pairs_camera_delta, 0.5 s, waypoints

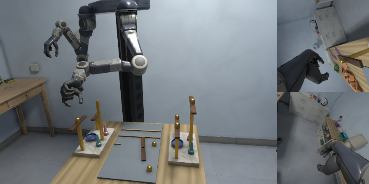R -621 -267 1442, 5 94 35, -68 29 -68, 30, tips 15 24 125, 24 70 126, 7 69 125, -10 40 66, -21 39 59. L -286 49 889, 51 65 -57, 84 -22 49, 21, tips 15 -22 124, 15 -72 126, 6 -44 74, -10 -41 66, -21 -39 59. Base. Camera 605, -5 -94 -34

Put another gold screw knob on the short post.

R: position x=+0 y=+0 z=+1 rotation rx=-0.1 ry=+0.0 rz=+0.0 grip=-1 index index_x=+0 index_y=+0 index_z=+0 middle middle_x=+0 middle_y=+0 middle_z=+0 ring ring_x=+0 ring_y=+0 ring_z=+0 little little_x=-1 little_y=+0 little_z=+0 | L: position x=+0 y=-1 z=+1 rotation rx=-0.1 ry=+0.0 rz=+0.0 grip=-1 thumb thumb_x=+0 thumb_y=+0 thumb_z=+0 index index_x=+0 index_y=+0 index_z=+0 middle middle_x=+0 middle_y=+0 middle_z=+0 ring ring_x=+0 ring_y=+0 ring_z=-1 little little_x=+0 little_y=+0 little_z=+0 | base forward=-41 left=+53 turn_left=-4.8
